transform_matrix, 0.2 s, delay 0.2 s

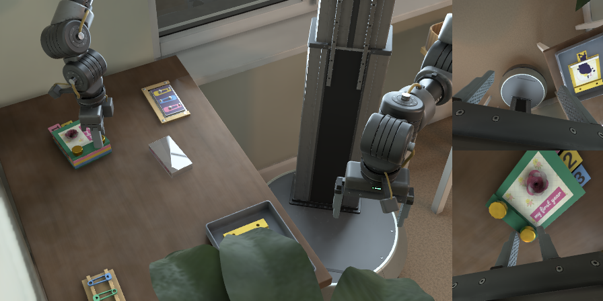R 284 -568 57, 0 0 -100, -98 -22 0, 32. L 508 64 179, 0 0 -100, 0 -100 0, 110. Base. Camera 1330 -50 1181, -68 -13 -72, -19 98 -1
right matrix: 0.221 -0.975 0.000 0.284 -0.975 -0.221 0.002 -0.568 -0.002 0.000 -1.000 0.057; gripper: 0.032
left matrix: 1.000 0.000 0.000 0.508 0.000 -1.000 0.000 0.064 0.000 0.000 -1.000 0.179; gripper: 0.110
base: 0.000 0.000 0.000

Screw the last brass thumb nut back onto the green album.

right matrix: 0.930 -0.369 -0.002 0.284 -0.369 -0.930 0.000 -0.568 -0.001 0.001 -1.000 0.057
left matrix: 1.000 0.000 0.000 0.509 0.000 -1.000 0.000 0.064 0.000 0.000 -1.000 0.179
